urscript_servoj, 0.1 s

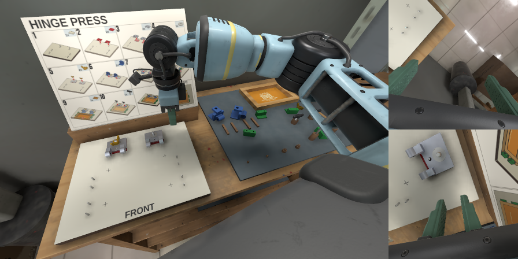R joints 126 27 -89 92 -85 93 -8, 538 -115 95, 1 0 -100, 96 -29 1, 25. L joints 154 63 -93 116 -63 107 -99, 399 308 241, -1 0 -100, -42 91 0, 110. Torso joints 368. Base. Head -25 48. Camera 199 -33 418, 61 -28 -74, -42 -91 0
servoj([2.1971, 0.4796, -1.5563, 1.6050, -1.4801, 1.6277, -0.1434]) # right
rq_move(197) # right
servoj([2.6841, 1.1018, -1.6252, 2.0287, -1.1033, 1.8723, -1.7202]) # left
rq_move(0) # left
set_torso([0.368])
set_base([0.000, 0.000, 0.0000])
set_head([-0.4351, 0.8376])

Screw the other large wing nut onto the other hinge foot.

servoj([2.1972, 0.6561, -1.5738, 1.7078, -1.4722, 1.6199, -0.0347]) # right
servoj([2.6756, 1.1036, -1.6303, 2.0340, -1.1094, 1.8654, -1.7202]) # left
set_torso([0.372])
